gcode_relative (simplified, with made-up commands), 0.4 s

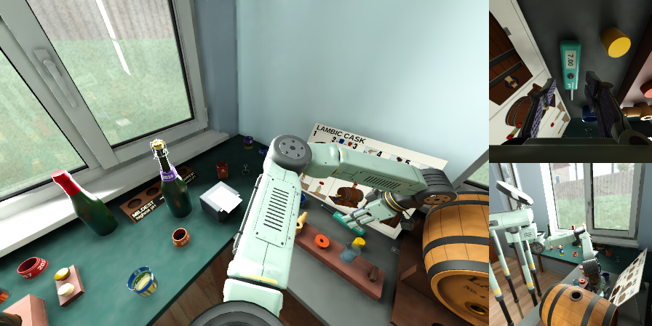R 556 -442 56, 31 20 -93, -54 84 0, 51. Base. Head -6 38. Camera 242 -9 581, 78 -8 -61, -11 -99 0

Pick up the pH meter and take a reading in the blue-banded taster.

G91 G1 X0.3 Y-1.3 Z-27.8
